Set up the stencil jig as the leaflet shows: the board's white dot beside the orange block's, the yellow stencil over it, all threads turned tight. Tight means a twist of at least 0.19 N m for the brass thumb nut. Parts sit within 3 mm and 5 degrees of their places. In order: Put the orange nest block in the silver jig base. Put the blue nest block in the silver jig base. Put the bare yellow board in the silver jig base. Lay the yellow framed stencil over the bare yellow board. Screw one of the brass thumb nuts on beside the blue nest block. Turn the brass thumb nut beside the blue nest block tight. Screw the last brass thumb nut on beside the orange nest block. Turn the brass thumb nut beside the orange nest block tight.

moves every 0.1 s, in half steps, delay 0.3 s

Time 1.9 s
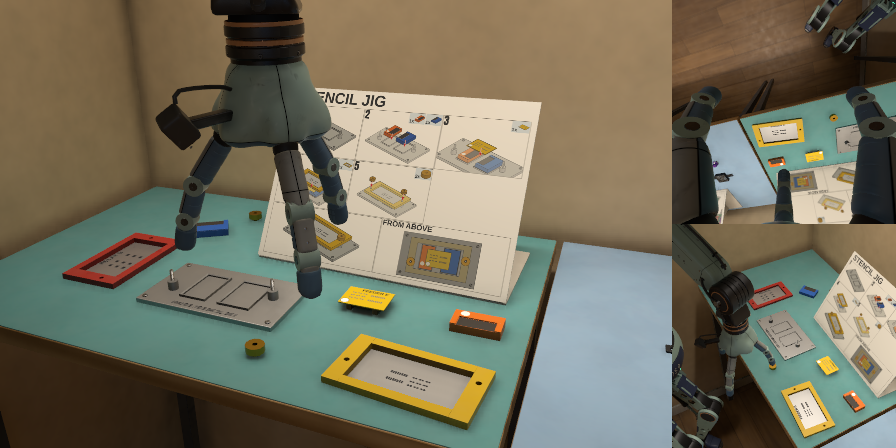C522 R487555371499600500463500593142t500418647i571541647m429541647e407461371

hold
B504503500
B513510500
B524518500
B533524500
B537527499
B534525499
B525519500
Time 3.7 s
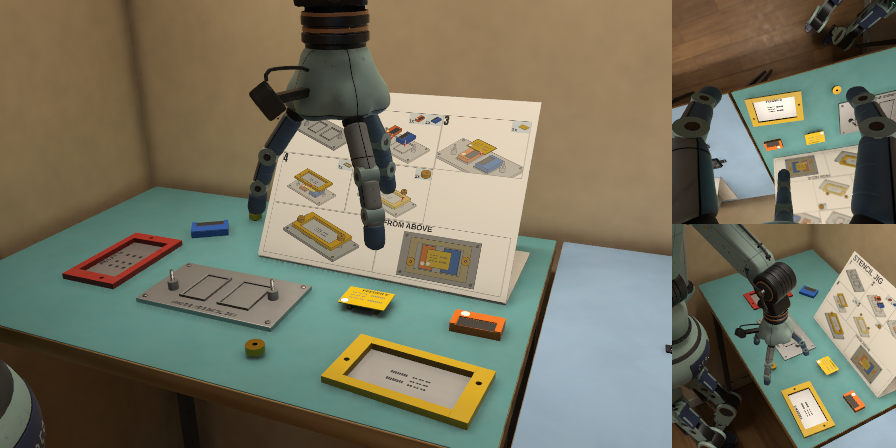C522 R500555391499600500463500593142t500418647i571541647m429541647e420461391

R508506509500502500500t500503501i497498501m503498501
R518520519500504500500t500507502i491495503m509495503
R531532529500506500500t500509500i492496500m508496500
R542544540500506500500t500509499i492496499m508496499
R546550545500508500500t500507498i495497498m505497498
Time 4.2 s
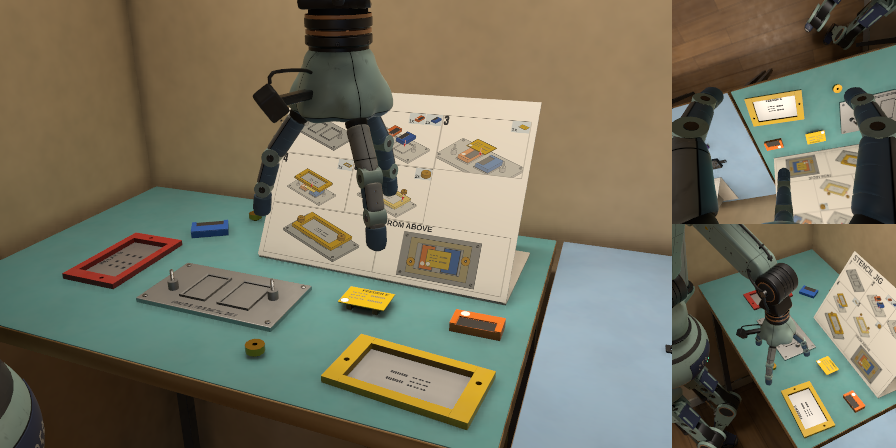C522 R502556392499600500464500593142t500421647i568539647m432539647e421461392

R547554547501508498500t500506499i494496499m506497499
R549554548501508498500t500506499i494496499m506496499
R547552547501510498500t500507500i497498500m503498500
R547552547501510498500t500508500i492496500m508495500
R547552547501508498500t500508500i496498500m504497500
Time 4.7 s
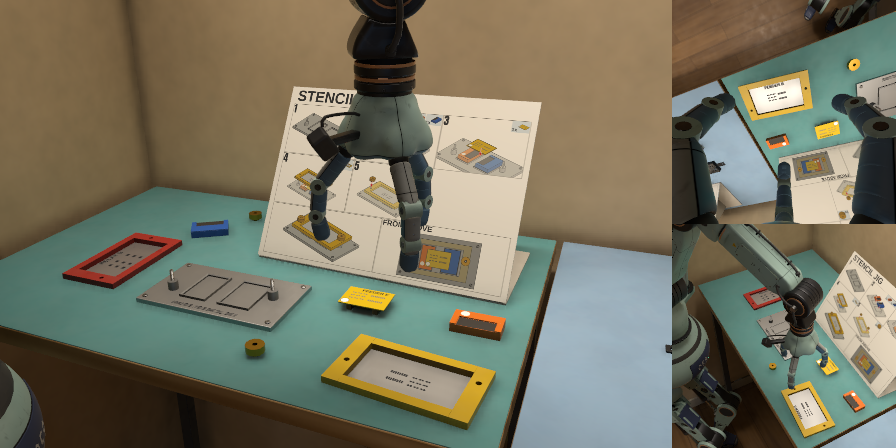C522 R513569404499600500471500596115t500434646i556532647m444533647e434467395

R547552547500508500500t500507500i492495500m508495500
R547552547500508500500t500506500i496497500m504498500
R547552547501510498500t500506500i492495500m509495500
R547552547501510498500t500506500i491495500m509495500
R547552547501508498500t500507500i490494500m510494500
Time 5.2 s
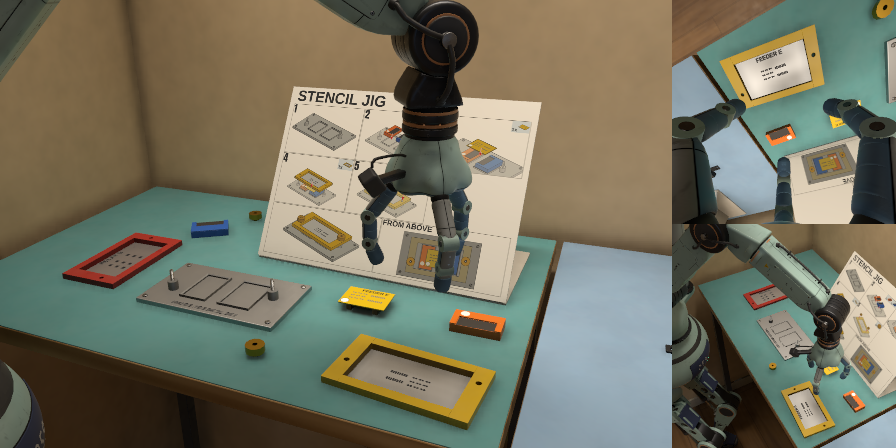C522 R526583416498600499479500598093t500446646i548527647m452527647e450479401

R546554545501508498500t500511500i491495500m505497500
R542552540501508498500t500512500i496498500m504498500
R533548533501506498500t500505500i495498500m505497500
R523540523t500504500i496498500
R511526511500502497500t500501500i498499500m502499500
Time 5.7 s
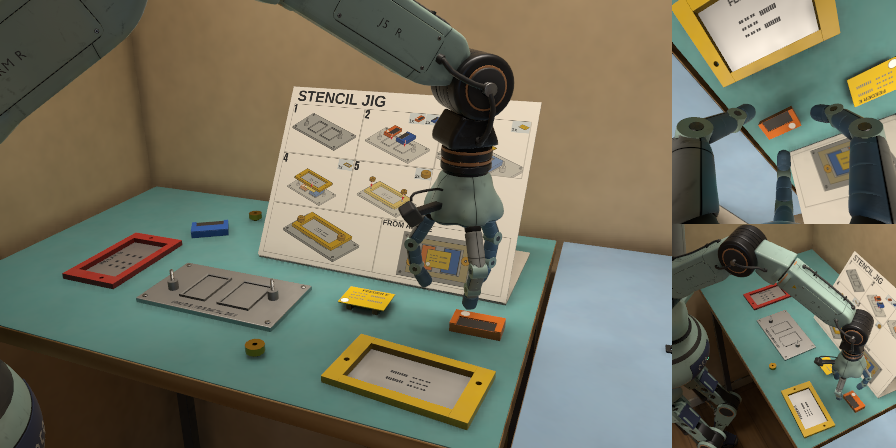C522 R539598428498600500487500599067t500458646i535520647m463521647e463495407

R505512504t500506499i494496498m506497498
Rt500500501i499499500m501499500
Rt500500501m501500500
hold
hold
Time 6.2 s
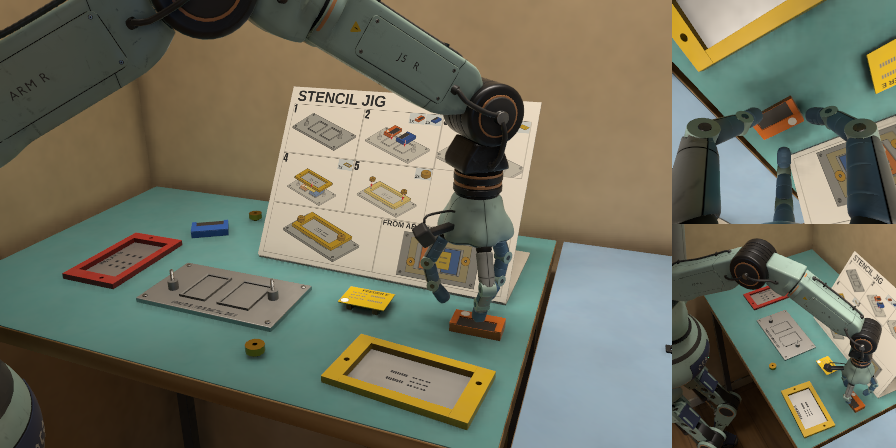C522 R543605433499600500490500599054t500466646i530517646m469518646e468504411

R498506499
R500514497502500501500t500500499
R501524498
R501530498
R500528500
R500516500t500505500i495497500m505497500
R500506500t500511500i490494500m510494500
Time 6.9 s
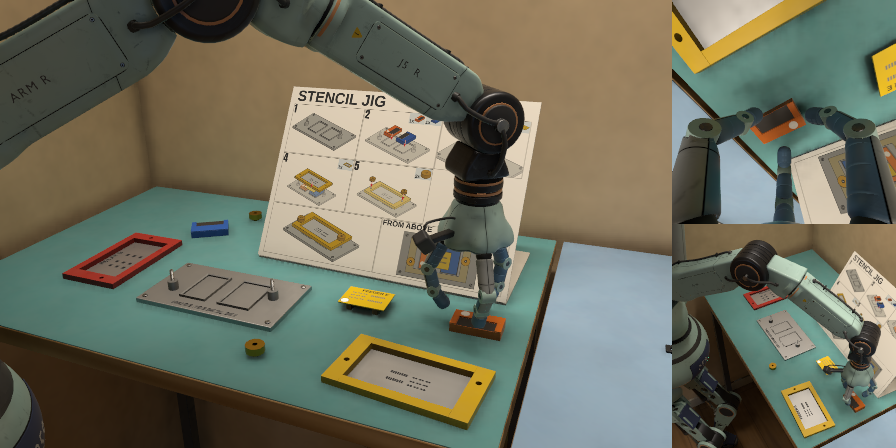C522 R543609432499600501490499599055t500464646i531518647m469518646e470506411

R500504500t500511500m510494500
Rt500502500i496498499m503498499
Rt500505497i491495495m508494496
Rt500510495i485491492m514491493
R500502500t500511495i485491493m514491493
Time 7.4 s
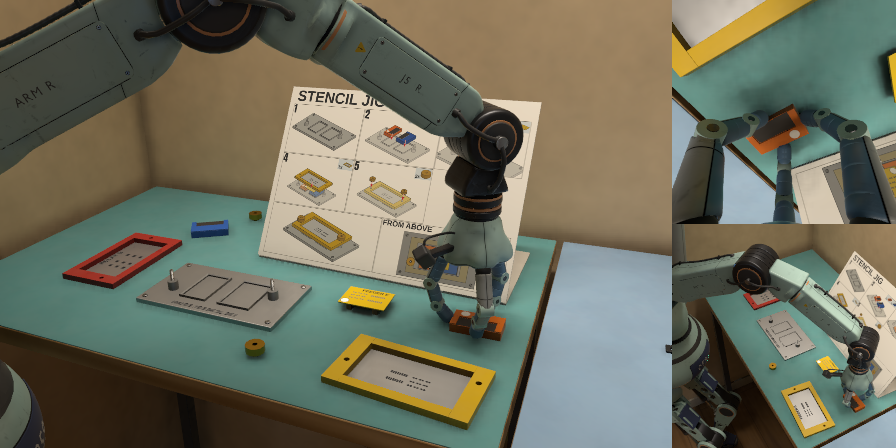C522 R543612432499600501490499599042t500472647i525514647m475515647e470507411

Ri487492494
hold
R500498500i487493495
R500492500m512491495
R497482500500498500500
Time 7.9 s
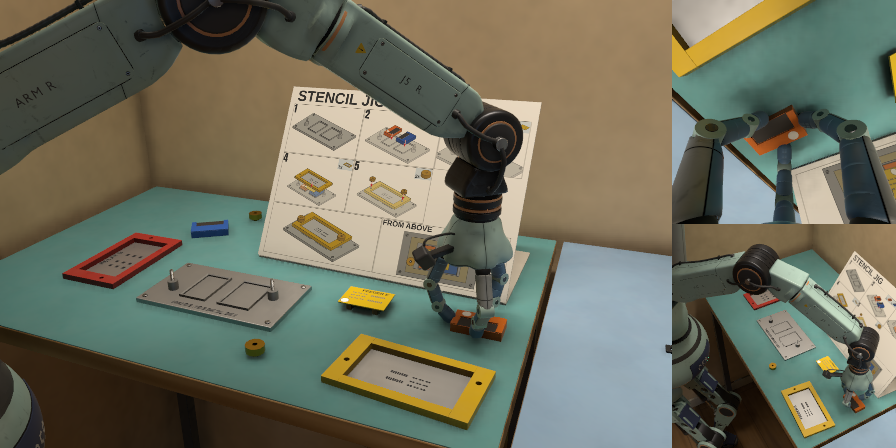C522 R543612432499600500490499599039t500472645i523513645m476514645e470507411

R484460505500492500500
R464444510500484500500
R431446517500468500500
R402458525500454500500i489492495
R384476532500446500500
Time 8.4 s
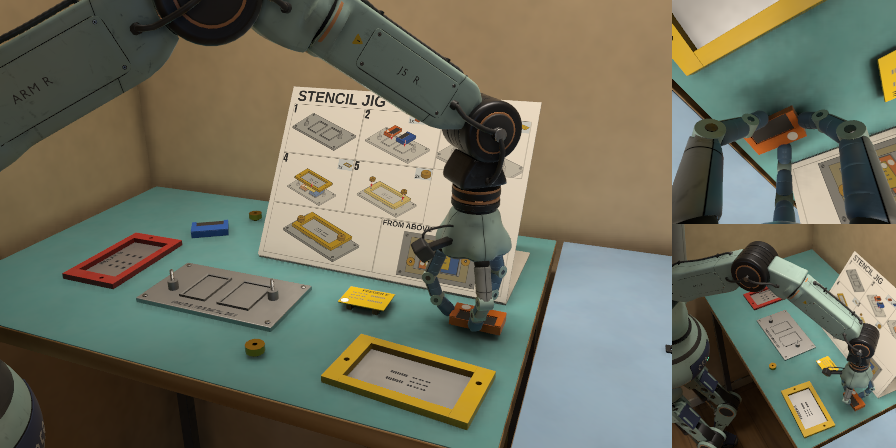C522 R542608433499600501487499599039t500471645i522513645m477514645e468504411

R377492534499442502500
R375500535499440502500t500511496i490492495m511490494
R377500534500442500500
R375500535500442500500
R376500533499442502500
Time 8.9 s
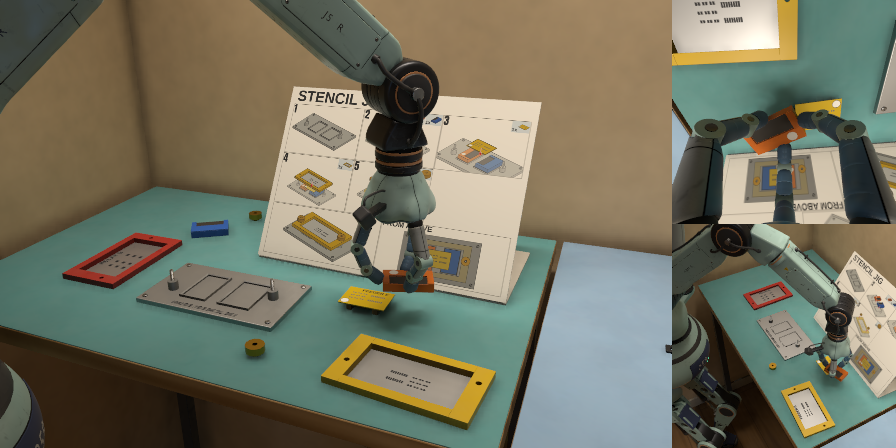C522 R516599440500600500448500585039t500471645i522513645m477514645e452484412

R376500533500440503500
R375502535500440503500t500512496i490493496m510490495
R376504536499442502500
R377508534499444502500
R391520530502448501500
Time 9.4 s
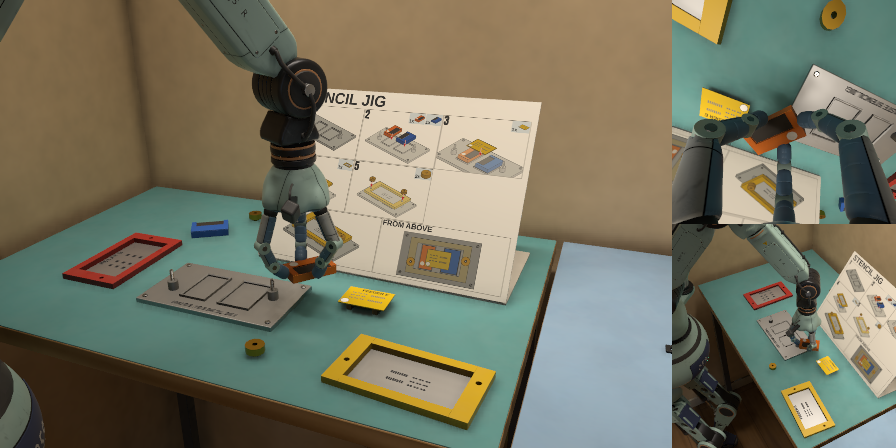C522 R482599449500600500411500545038t500471646i522512645m477514645e435472414

R406532526502456501500
R438534518500472503500
R469528511500486503500
R488516503502494501500m510489496
R497506500
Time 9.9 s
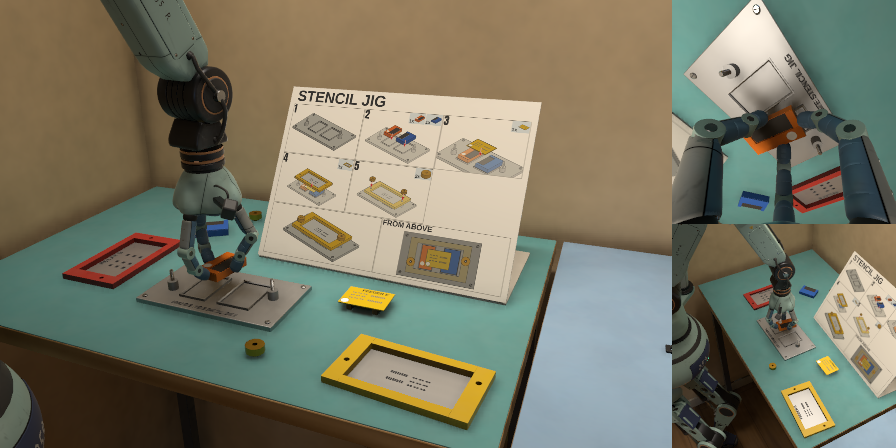C522 R450604458500600499400500493039t500471646i522512645m477513645e424469419

hold
hold
R498502499500498500500i492492496m511489494
R498504496500494500500
R498506496500492500500
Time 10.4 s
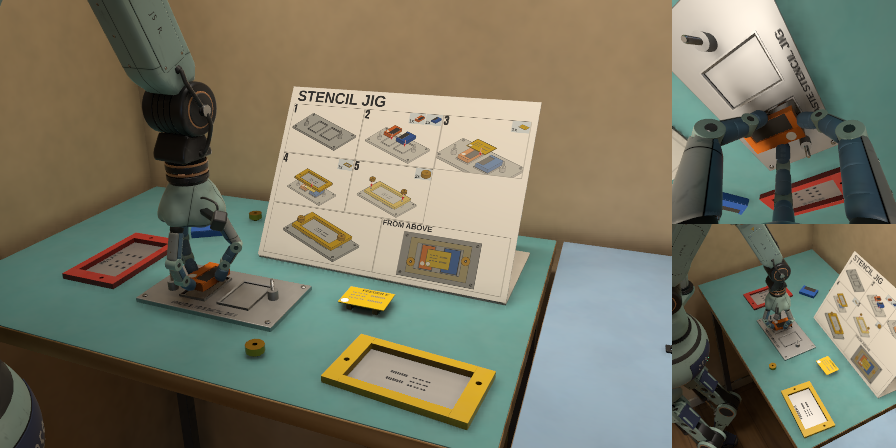C522 R447607459499600500401499489039t500471646i522512645m476513646e425469421

R498506496500494500500
R500508497500496500500
R500508500
R500508500
R500508500t500514495i492493497
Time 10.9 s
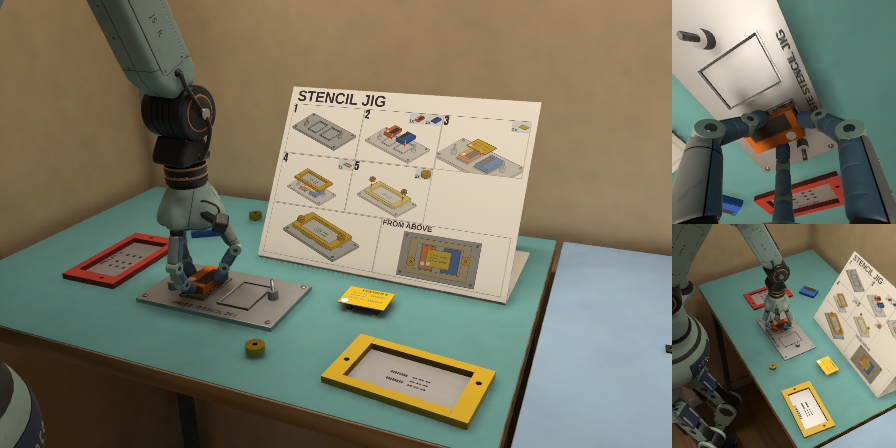C522 R447609458499600500401499484039t500470646i522511645m476512646e425470421

hold
hold
Rt500510496i494495497m508492496
R500500500t500503499i498498499m503497499
R500498500t500499500i501501500m499500500
R500496500t500497500i503502500m497501500
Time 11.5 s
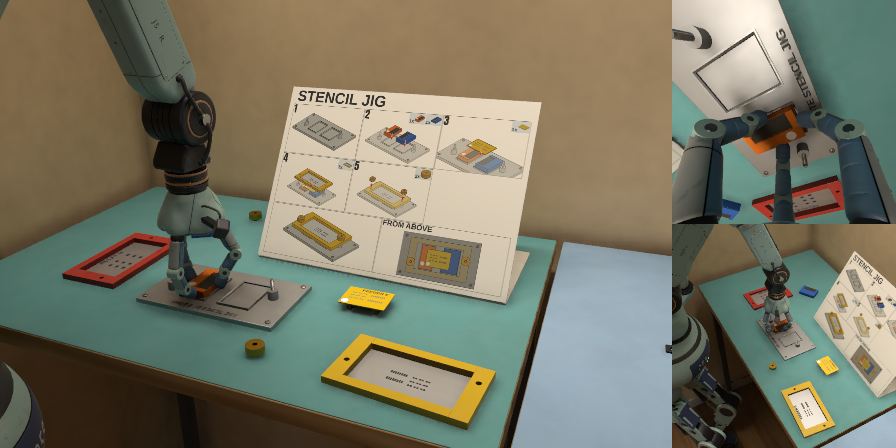C522 R447610458499600500401499484039t500470646i523511646m476512645e426471422

R500490500t500496500i504502500m496502500
R499482502t500498500i504503500m498502500
R498468509500508500500t500492500i509506500m493505500
R498456519500520500500t500494501i508506501m493505501
R495464542500540500500
R493480565500562500500t500499500
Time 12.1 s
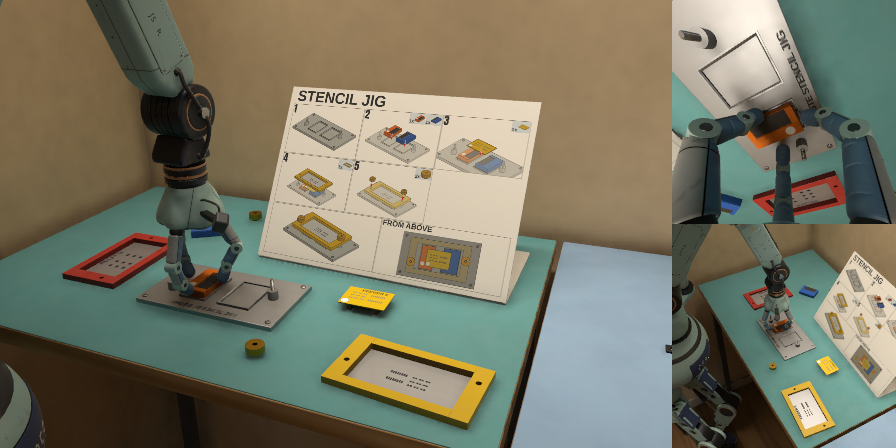C522 R447606459499600500401499486052t500464646i529515646m471516646e424469420

R492492585499580502500i502501500m499501500
R491498594500590503500i501501500m499501500
R489500595502594501500
R489500595502594501500
R490500598502594501500
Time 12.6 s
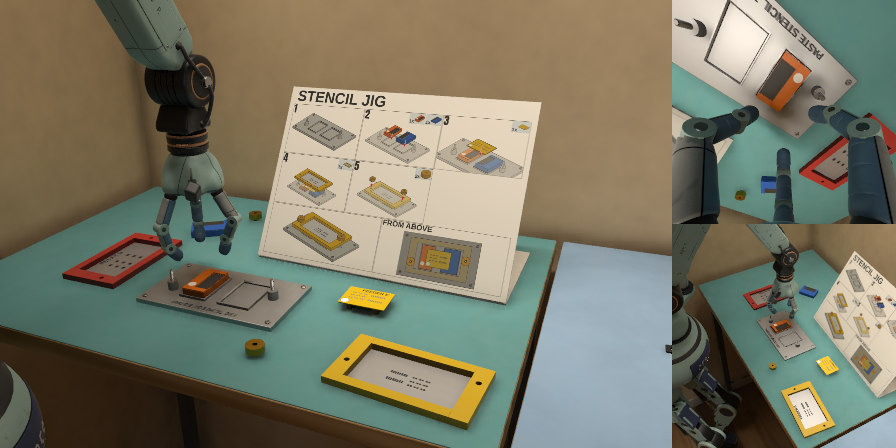C522 R445600477499600500411500545064t500460646i535520647m465520647e422471426

R491500597502594501500
R491500594502592501500
R491500594502592501500
R492508589502586501500
R493516578502576501500
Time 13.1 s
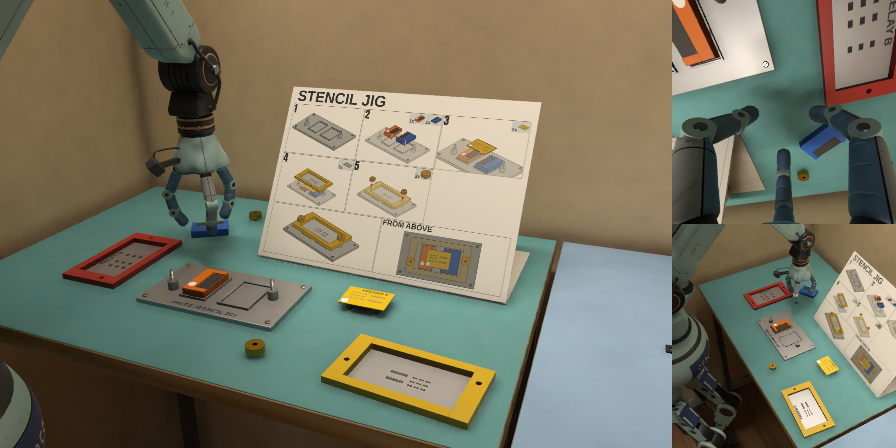C522 R443600500500600500468500595065t500460646i535520647m465520647e422478438

R494520554502554501500
R498520529500530500500
R499514512501514498500
hold
hold
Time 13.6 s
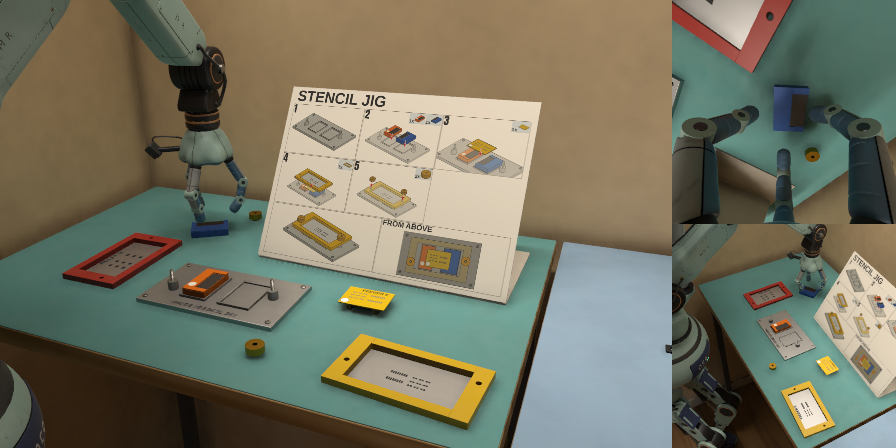C522 R441604520499600500533501594065t500460646i535520647m465520647e422489451

hold
hold
R500508500
R499514502
R499524502
R499532502
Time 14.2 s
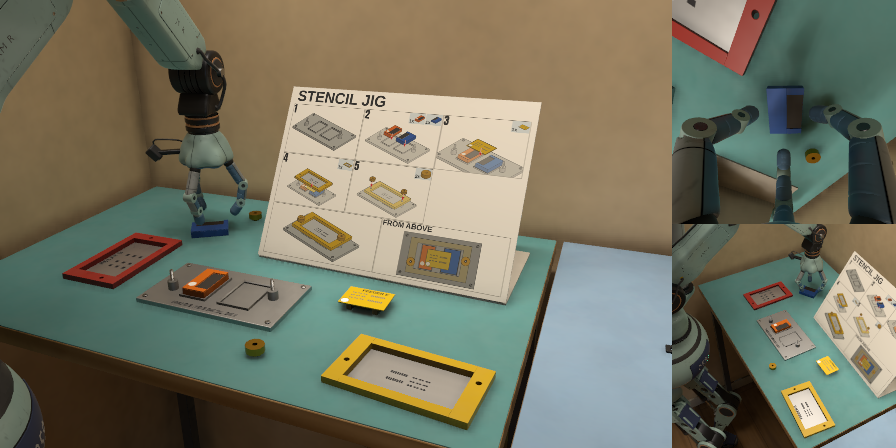C522 R441605521500600500536500593065t500460646i535520647m465520647e422491453

R500528500
R500516500t500506500i495497500m505497500
R500508500t500512500i490494500m511494500
R500504500t500506500i496497500m505498500
R500502500t500503499i494497498m505497498
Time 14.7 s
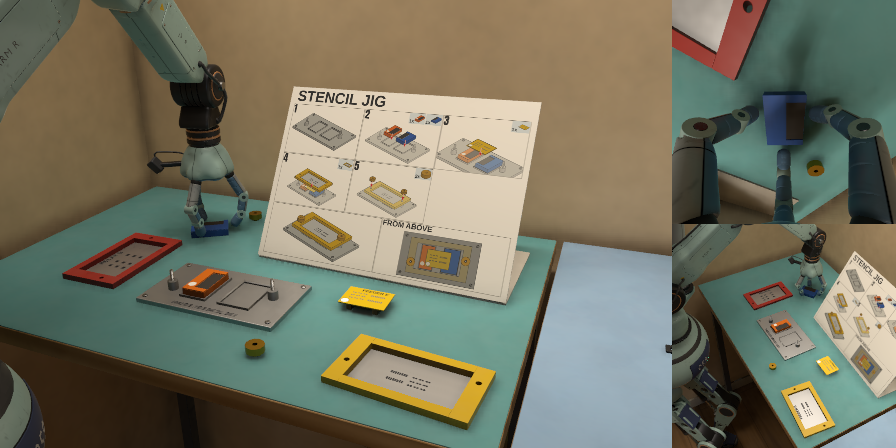C522 R441612521500600500536500593064t500460646i535520647m465520647e422494455

Rt500507497i488493496m510494496
Rt500512496i483490494m516491494
hold
hold
R500492500
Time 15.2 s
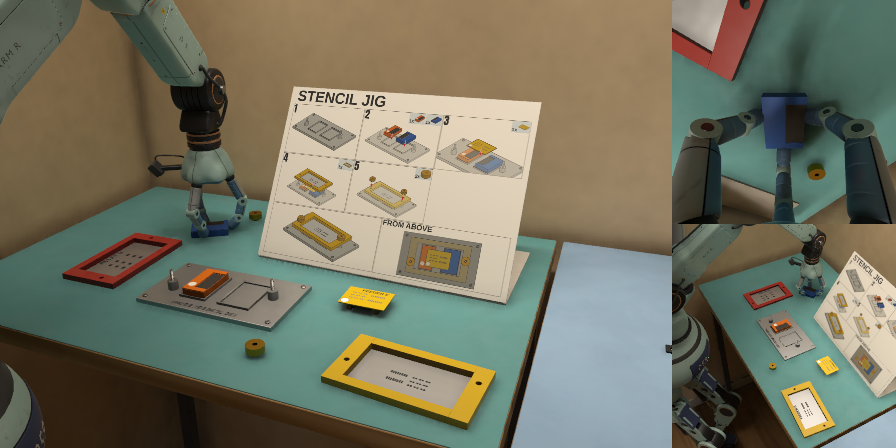C522 R441612521500600500536500593049t500467646i528517646m472516646e422495455

R501482498500498500500
R503462490500494500500
R510446477500488500500
R518446453500470500500
R528460428500450500500
R537480407500432500500
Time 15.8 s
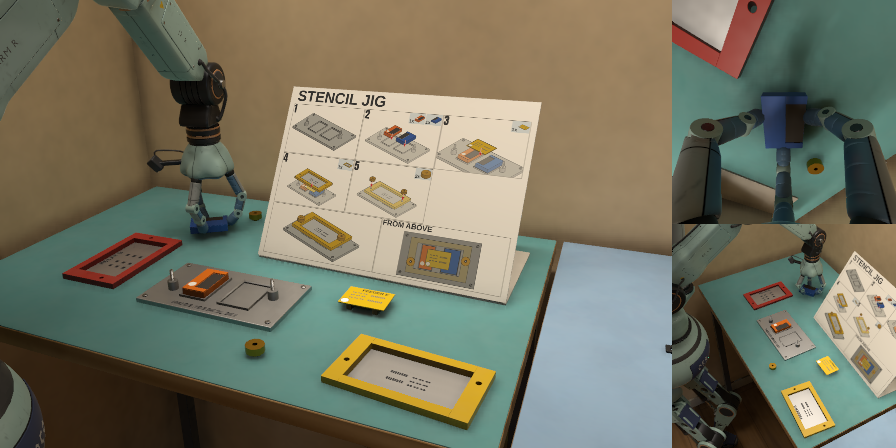C522 R441607519500600500533500594049t500467646i528517646m472515646e422490451

R543494392500420500500
R546500381498416499500i485490494m514493495
R549500378498422499500
R549500378498440499500
R545502383498462499500
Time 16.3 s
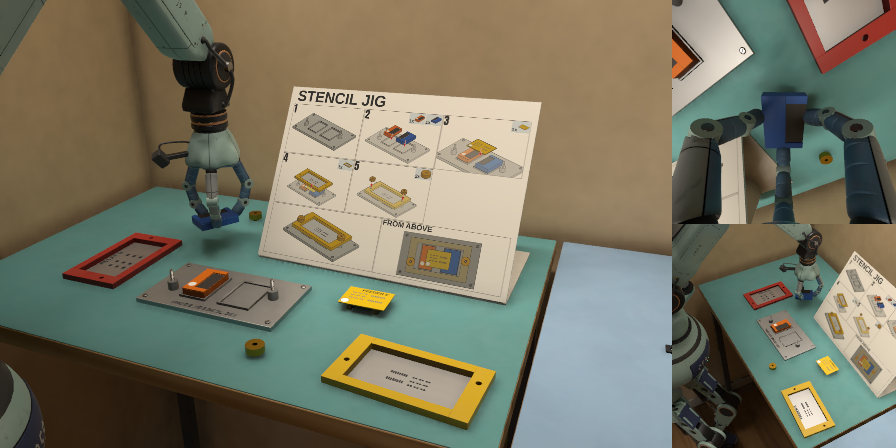C522 R449600500499600501485499599049t500467646i528517646m472515646e424479438

R542508391498480499500
R538516405
R529530426497498500500
R521538450
R510530475
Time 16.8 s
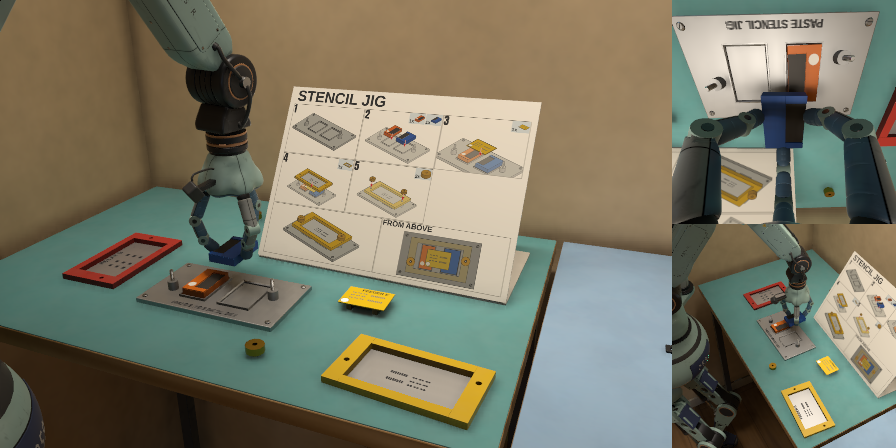C522 R461600468499600501441498581049t500467646i529516646m472515646e428471422

R505516491
R500508497
hold
hold
hold
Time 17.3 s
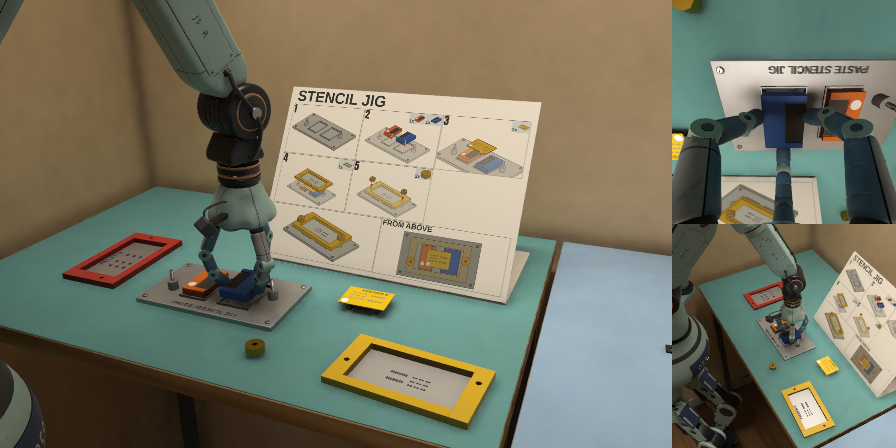C522 R466608456498600500441499580049t500467646i529516646m472515646e433473420

Rt500512496i486489494
R500502503
R500506503499498502500
R500508500
R500508500
R500508500
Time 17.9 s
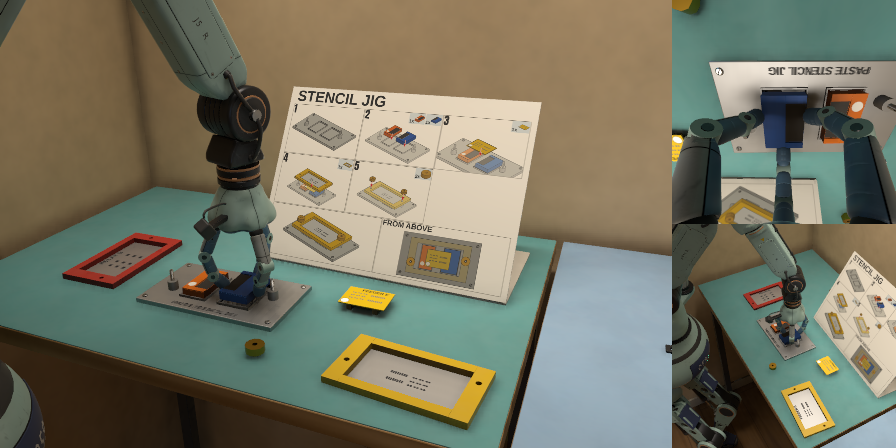C522 R466608456499600500441499581049t500467646i529516646m472515646e433473420

hold
hold
R500500500t500509497i489492496m509495497
Rt500503499i496497499m503498499
R500498500t500499500i501500500m499501500
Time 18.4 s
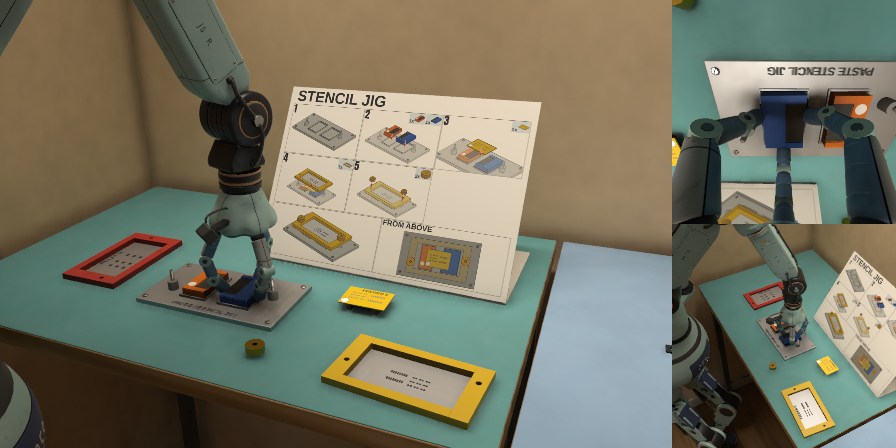C522 R465610456498600500440499580049t500467646i529516646m472515646e434474421

R500494500t500497500i503502500m497502500
R500490500t500495500i504502500m496503500
R500486500t500493500i505503500m494504500
R500472500t500496500
R500462500i502502500
R500468500
R500480500m499501501
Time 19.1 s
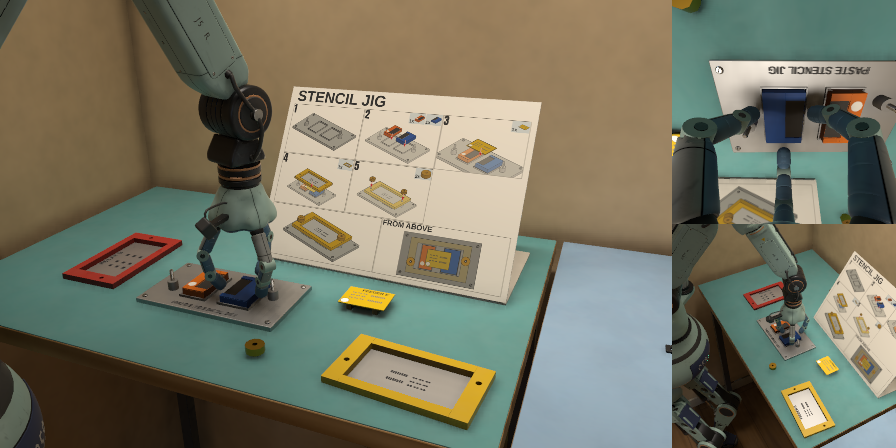C522 R465607456498600500440499580062t500460646i534519646m467519646e433473420

R500490500
hold
hold
hold
Rt500497501i502502501m499501500
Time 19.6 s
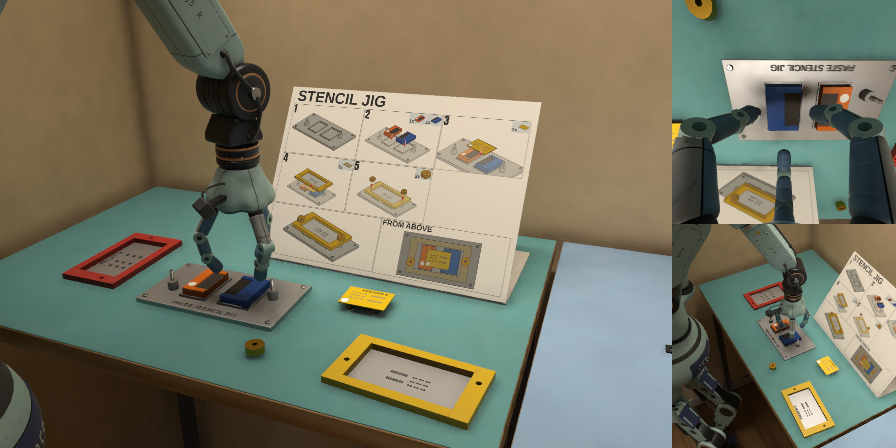C522 R465601456498600500440499580066t500459646i535520646m464521647e429470417

Rt500488503i510506503m490506502
Rt500473504i523513503m477513503
Rt500468501i529517500m471516500
Rt500475498i525515497m475514497
Rt500485497
Rt500491497
Ri502501499
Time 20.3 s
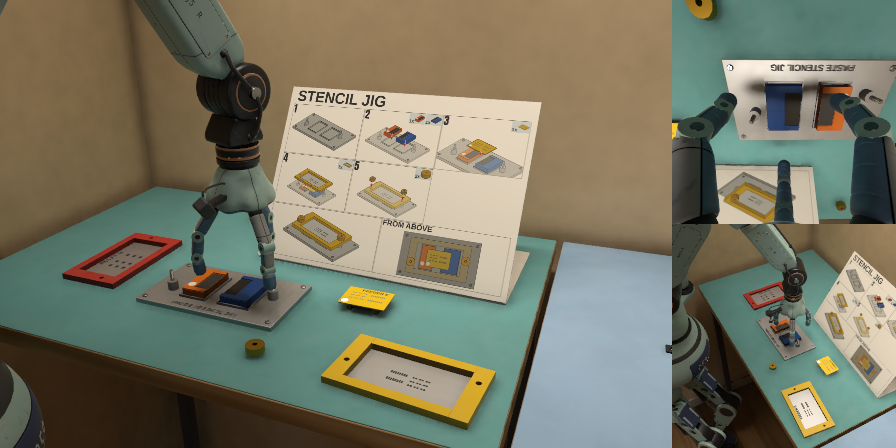C522 R465601456498600500440499580126t500429650i561535649m439535649e429470417

Rt500498499
R503500500t500504501i498498501m503499501
R506500499t500509502i492495503m508495503
R515500497498496499500t500506500i496498500m504498500
R528500494497490498500t500503499i498499499m502499499
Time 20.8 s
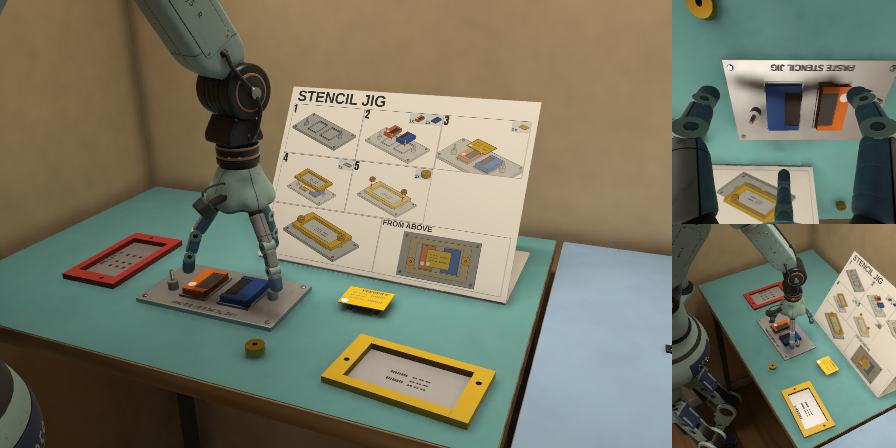C522 R466601456498600500440499580142t500417646i571541647m429541647e429470417

R539500492497488498500t500507499i496498499m504498499
R550500491498486496500t500502501i497498501m503498501
R554500489498482496500t500501500i498499500m502499500
R556500490498482496500t500507500i494497500m505497500
R553500490495484496500t500502500i497498500m503498500
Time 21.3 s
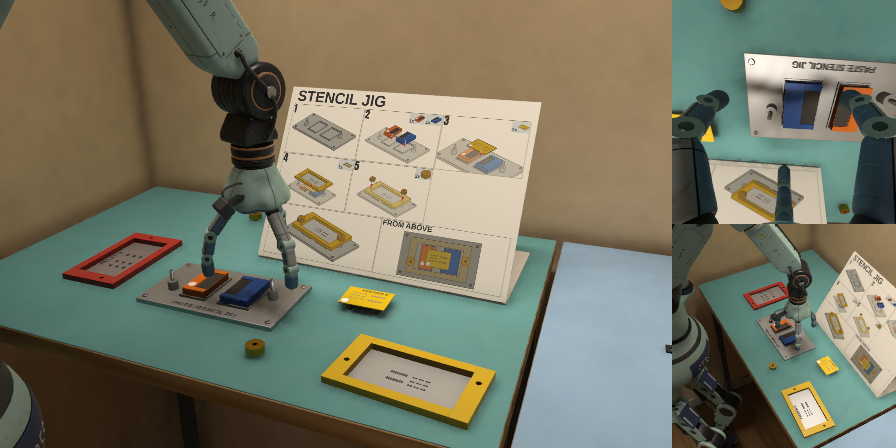C522 R474601454500600498433502575129t500428647i563536647m437536647e433472417

R554500489496484495500t500501499i499500499m501499499
R556500490496482495500t500508499i492495499m508495499
R554500489496482495500i492495499
R554500489498484496500t500509500i491495500m509495500
R556500490498484496500t500507500i490494500m510494500
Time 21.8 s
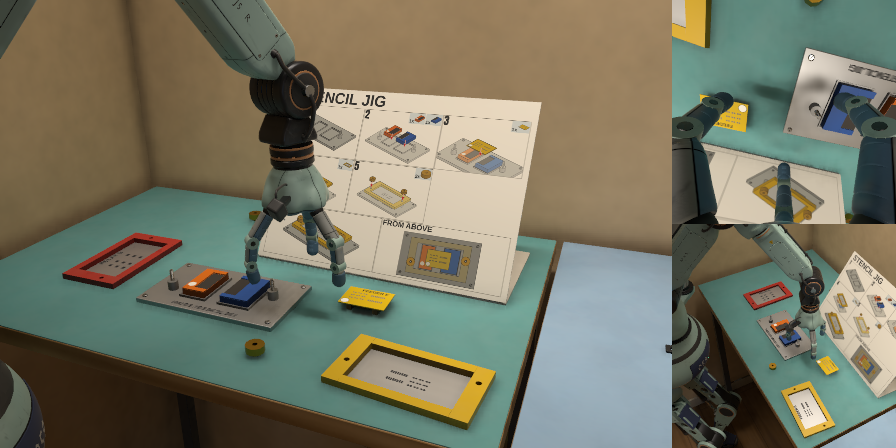C522 R488601452503600496423505564121t500431647i559534647m441534647e437475417

R556500490498484496500i490494500m510494500
R554500489498484493500t500505500i490494500m510494500
R553504490498484493500t500507500i490494495m510494495
R550514491498484496500t500508500i491495493m509495493
R539522492500486497500t500508500
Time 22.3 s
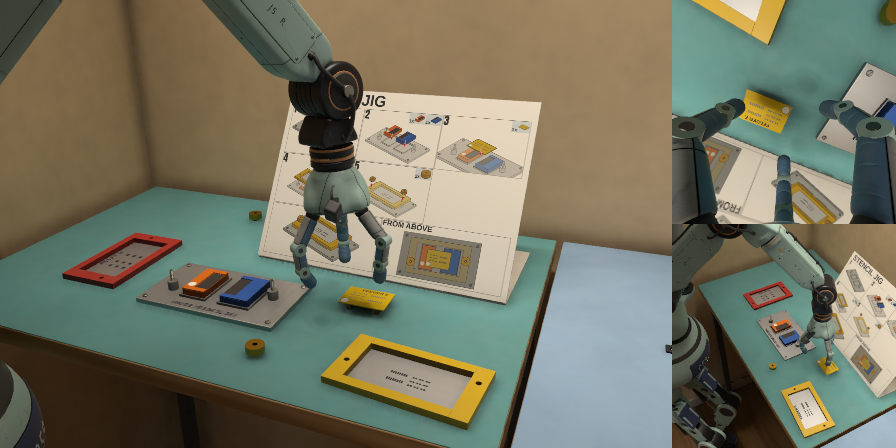C522 R503601449507600495414509551088t500444647i544525647m456525647e444479417

R526526495500492497500t500512494i497498496m503498496
R514522498500496497500t500506497i498499499m502499499
R506514499t500504501i493496497m507496497
Rt500503496i500500499m500500499
Rt500503498i498499499m502499499
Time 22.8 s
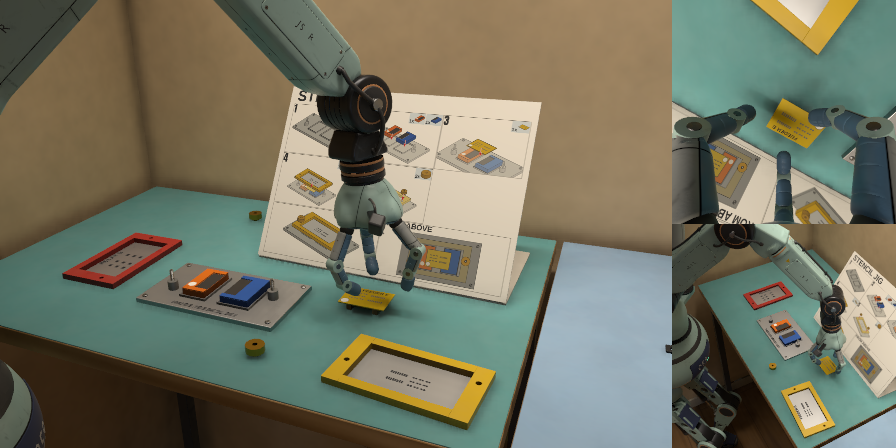C522 R513606447511599495409512540061t500460643i532519639m468518639e450485418

Rt500506498i496498499m504498499
Rt500501497i502501500m498501500
Rt500499498
R500502500t500498498
R499506502t500499499
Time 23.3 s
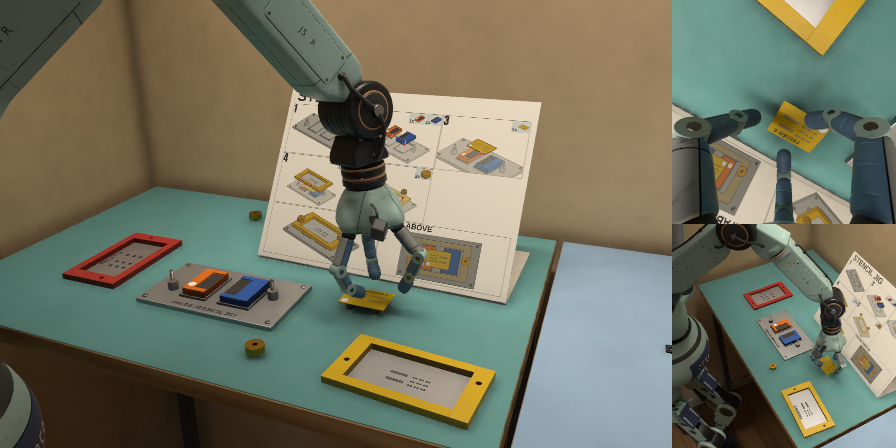C522 R513607446511599495409512540051t500465642i528516638m472516638e451485418

R499514502
R500524500
R500524500
R500516500
R500508500t500505496i496498495m504498495
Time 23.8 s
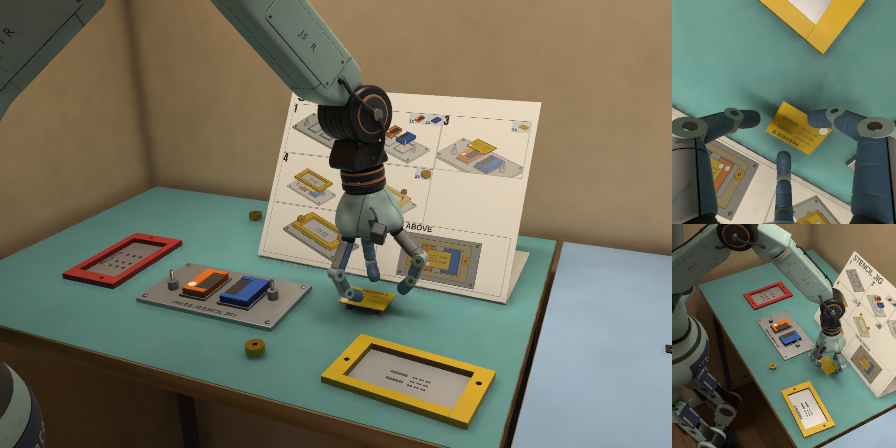C522 R513609447511599495409512540057t500463639i532518638m468518638e451486419

R500504500t500506494
R500502500i496498496m504498496
Rt500501498
hold
Rt500500501i499500500m502500500
